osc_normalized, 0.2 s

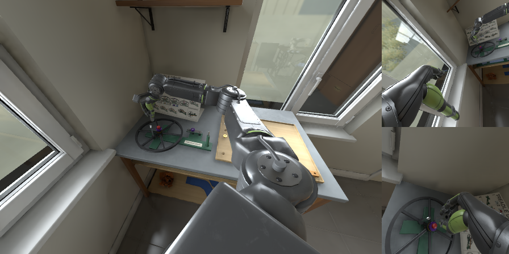R 616 -330 201, 0 -2 -100, 100 6 0, 9, tips 15 33 124, 23 55 125, 6 60 125, -10 43 56, -22 42 51. L 207 271 499, 23 -11 -97, -87 43 -26, 96, tips 15 12 123, 21 -106 124, 4 -106 125, -13 -107 122, -28 -104 102. Base. Head -48 42. Camera 78 -62 617, 50 -55 -67, -74 -67 0

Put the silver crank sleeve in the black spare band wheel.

[-0.005, 0.018, -0.008, 0.000, 0.000, 0.000, 1.00, 0.000, 0.000, 0.000, 0.000, 0.000, 0.000, 0.000, 0.000, 0.000, 0.000, 0.000, 0.000, 0.000, 0.000, 0.000, 0.000, 0.000, 0.000, 0.000, 0.000, 0.000, -1.00, 0.000, 0.000, 0.000, 0.000, 0.000, 0.000, 0.000, 0.000, 0.000, 0.000, 0.000, 0.000, 0.000, 0.000, 0.000, 0.000, 0.000, 0.000, 0.000, 0.000]
